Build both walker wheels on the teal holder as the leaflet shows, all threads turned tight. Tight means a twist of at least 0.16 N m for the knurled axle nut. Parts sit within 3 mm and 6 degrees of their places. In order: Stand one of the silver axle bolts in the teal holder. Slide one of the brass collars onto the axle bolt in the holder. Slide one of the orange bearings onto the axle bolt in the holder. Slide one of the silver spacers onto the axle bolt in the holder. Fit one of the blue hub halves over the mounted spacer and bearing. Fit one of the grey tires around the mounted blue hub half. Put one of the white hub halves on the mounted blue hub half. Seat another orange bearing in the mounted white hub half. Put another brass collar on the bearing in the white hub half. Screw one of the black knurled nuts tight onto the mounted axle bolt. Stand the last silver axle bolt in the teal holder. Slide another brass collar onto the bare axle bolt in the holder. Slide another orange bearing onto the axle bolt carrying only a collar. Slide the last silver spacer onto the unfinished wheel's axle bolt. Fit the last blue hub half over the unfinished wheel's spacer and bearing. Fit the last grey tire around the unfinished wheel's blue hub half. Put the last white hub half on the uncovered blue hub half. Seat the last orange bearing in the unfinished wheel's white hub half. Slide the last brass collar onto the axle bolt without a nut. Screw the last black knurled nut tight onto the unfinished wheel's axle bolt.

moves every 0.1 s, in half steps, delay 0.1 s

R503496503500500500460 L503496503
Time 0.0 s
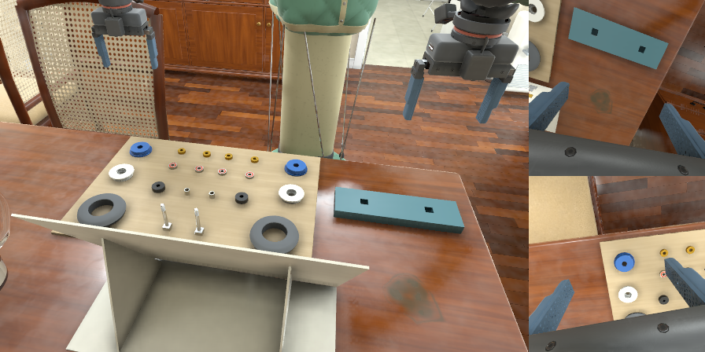C539 R420588466500600500600500494110e362543578 L579574383500600500600500494110e678531462

R509490489500500500460 L498482499499500502500
R520482469500500500460 L490458493494500508500
R534486444500502500460 L481430485491500511500
R546498422499504502460 L476412480489500513500
R494500502500500500461 L507520508503500497500e493512498
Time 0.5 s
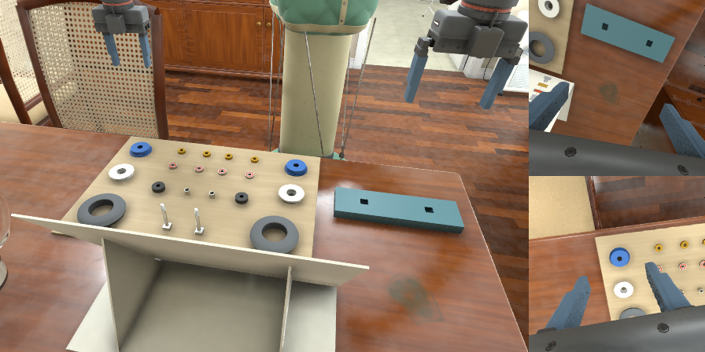C539 R423586463500600500600500494034e363549573 L574560380493600494600507494110e676527461

hold
R502496501
hold
hold
L501496504
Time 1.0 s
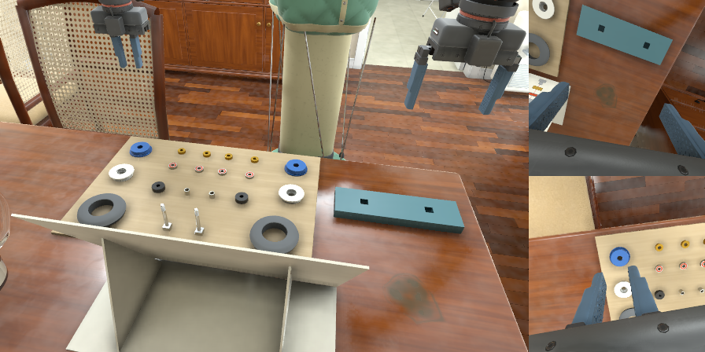C539 R422586462500600500600500494028e363549573 L577568382497600498600503494110e678529461

Re502506487
Re500490485
Re499486488
Re501488487
Re501486487
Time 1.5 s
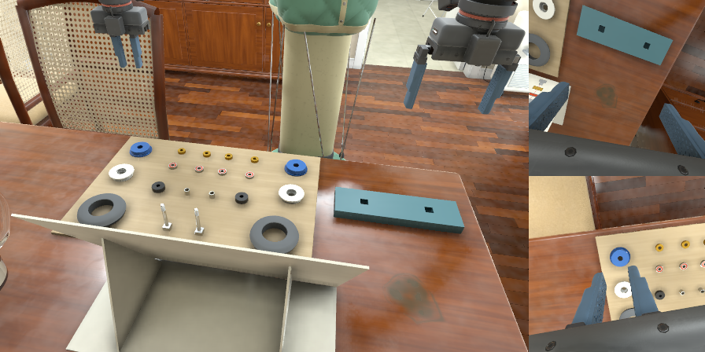C539 R422586462500600500600500494028e362543573 L577568382497600498600503494110e678529461

Re501490487
Re501492487
Re501492487
Re501492487
Re502492485
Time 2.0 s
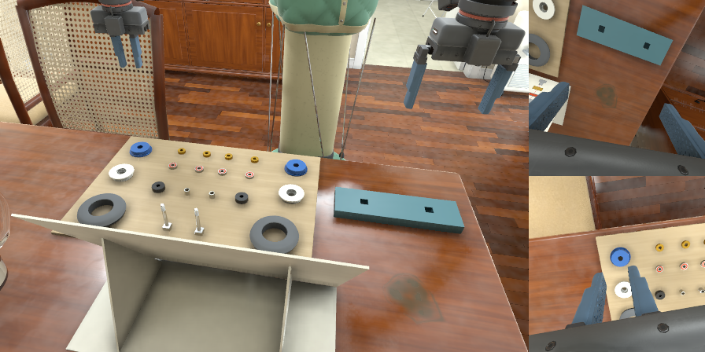C539 R422586462500600500600500494028e362537574 L577568382497600498600503494110e678529461

hold
Re502494485
hold
Re502492485
hold
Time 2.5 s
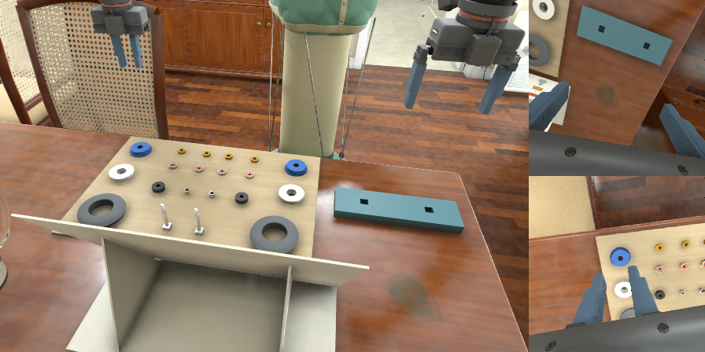C539 R422586462500600500600500494028e361533573 L577568382497600498600503494110e678529461

Re502494485
Re502494485
Re502494485
Re501490483
hold
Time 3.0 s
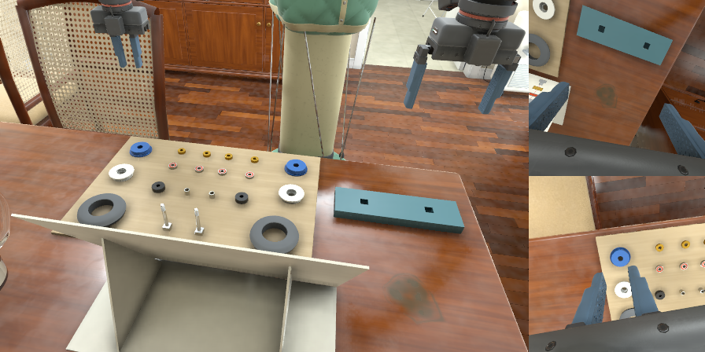C539 R422586463500600501600500494028e361530573 L577568382497600498600503494110e678529461

Re501492483
hold
hold
Re501494483
hold
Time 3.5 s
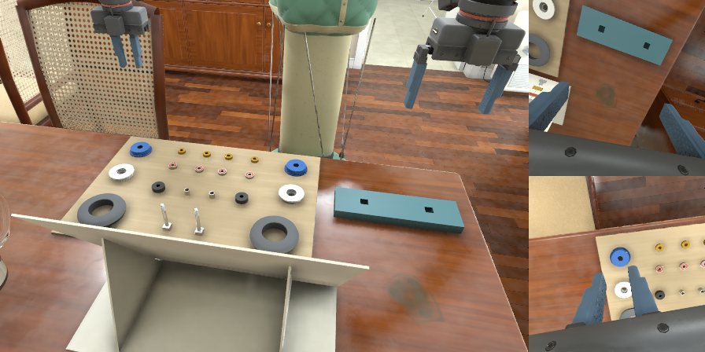C539 R422586463500600501600500494028e361527573 L577568382497600498600503494110e678529461

Re501488483
hold
Re501490483 Le488502493
hold
hold
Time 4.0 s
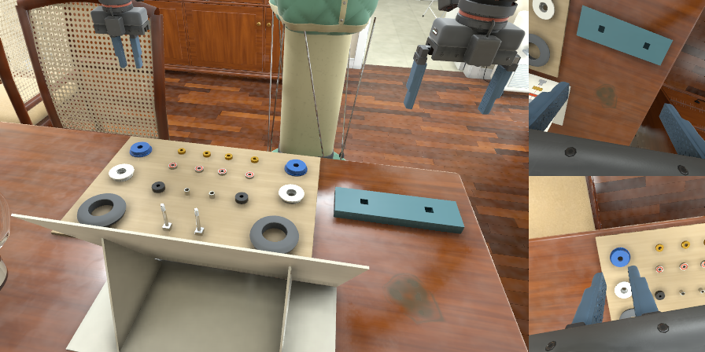C539 R422586462500600500600500494028e361524573 L577568382497600498600503494110e678529461

hold
hold
R515498481 L494476495495500506500
R528500454501502502500 L487450489492500509500
R542504430 L479426483489500513500
R549508417498504501500 L473416479488500516500
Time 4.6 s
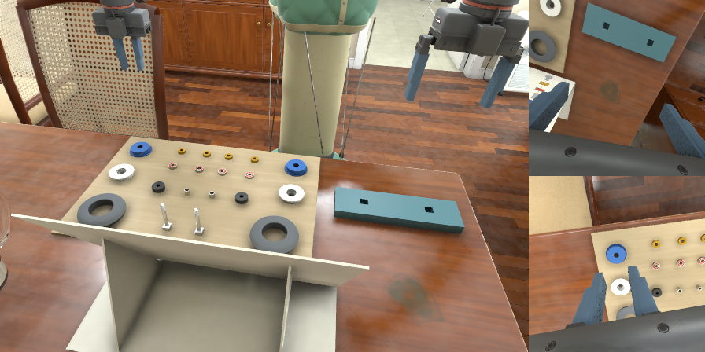C539 R426586456500600501600500493028e363525562 L575561380493600494600507494110e677527461

R556512411e531504383 L471406477486500517500
R552514414500504500500 L472406481486500517500e476476488
R554514412 L474404481486500517500e479472492
R554516414498502501500 L474404481486500517500e474476489
R554522412498502501500 L471406479487500518500e469482486
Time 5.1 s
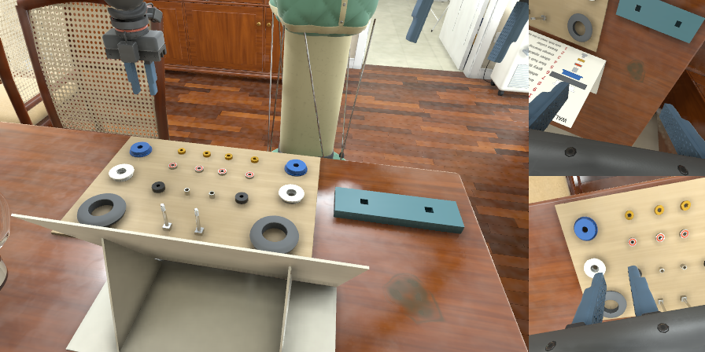C539 R441592429500600501599500490028e372526534 L566535373476595481597523492110e674519459

R553522410498504501500 L471406479487500518500e466476485
R551528417498504501500 L479426483489500513500e474482491
R552530414 L482436487491500511500
R550532415498502501500 L490464495493500506500
R551532417498504501500
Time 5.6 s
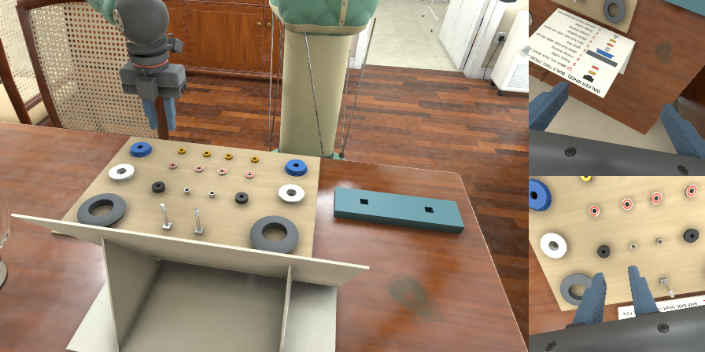C539 R455600404500600501599500487028e386529510 L559517368466590473594533489110e670513458

R551538417
R550542419498502501500
R546548422498504501500
R542552428
R532550445498502501500
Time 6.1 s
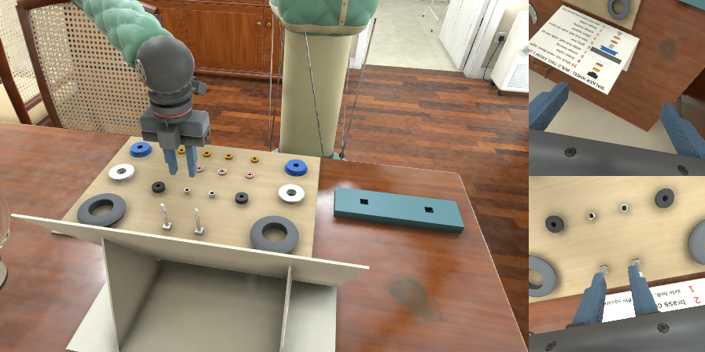C539 R467613382500600501599500484028e404536491 L559517368465590472594533489110e670513458

R524542462
R512524484
R503504497
hold
L503496503
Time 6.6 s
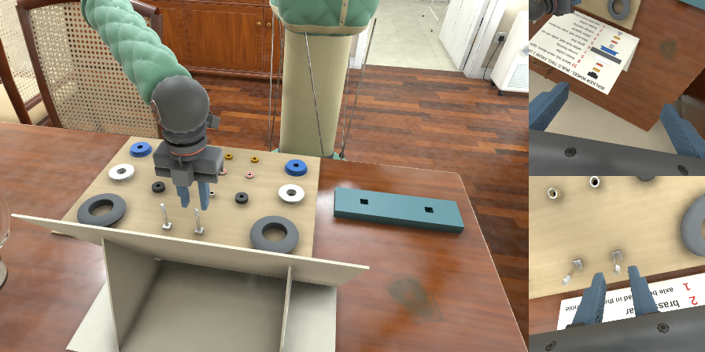C539 R471620377500600500599500483028e409540486 L559517368465590472594533489110e670513458

hold
hold
L503496503
R501494504
hold
